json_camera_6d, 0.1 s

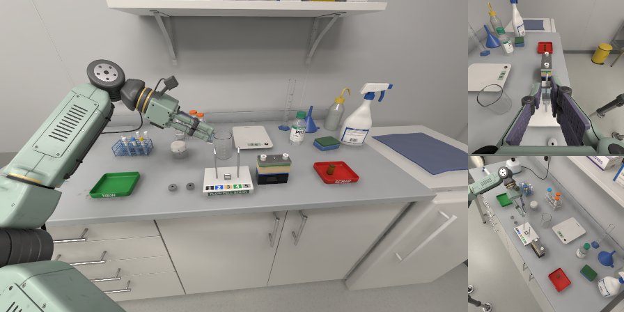R -80 -72 488, 84 40 36, 9 57 -82, 15. Base. Camera 420, 0 -82 -57
{"arm": {"position": [-0.080, -0.072, 0.488], "rotation": [0.532, -0.722, -0.442, 0.088, 0.566, -0.820], "gripper": 0.015}, "base": [0.000, 0.000, 0.000]}

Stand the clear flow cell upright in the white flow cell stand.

{"arm": {"position": [-0.046, -0.070, 0.491], "rotation": [0.379, -0.778, -0.501, 0.085, 0.568, -0.819], "gripper": 0.010}, "base": [0.000, 0.000, 0.000]}
